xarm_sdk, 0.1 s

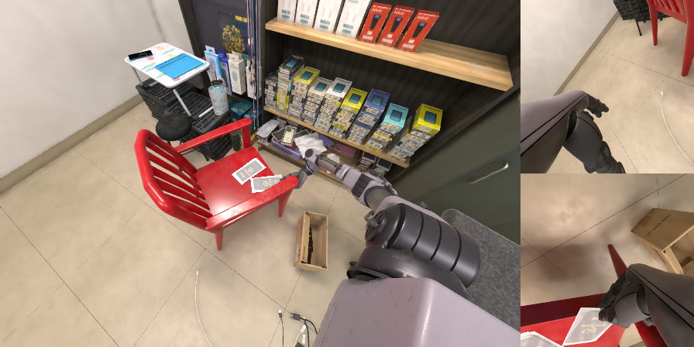R 371 -508 315, 79 58 -21, -42 25 -87, 0, tips 14 39 125, 21 52 126, 5 44 72, -11 40 63, -27 38 58. L 319 330 477, -12 19 -97, -99 4 13, 96, tips 15 12 123, 26 -105 124, 5 -106 125, -16 -106 122, -40 -102 103. Base. Head -54 59. Camera 200 -55 1157, 30 -42 -85, -81 -58 0
right.set_servo_cartesian([371.4, -508.4, 315.1, -103.2, 26.2, -59.3])
right.set_gripper_position(0)
right.move_thumb(13.7, 39.0, 125.4)
right.move_index(20.8, 51.5, 125.9)
right.move_middle(5.0, 43.5, 71.6)
right.move_ring(-11.4, 40.2, 63.4)
right.move_little(-27.1, 37.6, 57.8)
left.set_servo_cartesian([319.1, 329.8, 477.3, 172.3, 10.6, -93.9])
left.set_gripper_position(850)
left.move_thumb(15.0, 12.0, 123.1)
left.move_index(25.9, -105.4, 124.4)
left.move_middle(5.0, -106.2, 125.3)
left.move_ring(-16.1, -106.3, 121.7)
left.move_little(-39.7, -102.0, 103.2)
base.move(0.0, 0.0, 0.0)
head.move(-54.3, 58.5)

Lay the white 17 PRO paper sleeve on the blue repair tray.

right.set_servo_cartesian([373.9, -510.2, 323.9, -103.7, 25.6, -59.0])
right.move_thumb(15.0, 44.8, 123.6)
right.move_index(20.0, 46.8, 124.3)
right.move_middle(5.0, 43.5, 71.4)
right.move_ring(-11.3, 40.2, 63.3)
right.move_little(-27.0, 37.6, 57.7)
left.set_servo_cartesian([319.3, 329.7, 477.3, 172.3, 10.6, -93.9])
base.move(0.0, 0.1, 0.0)
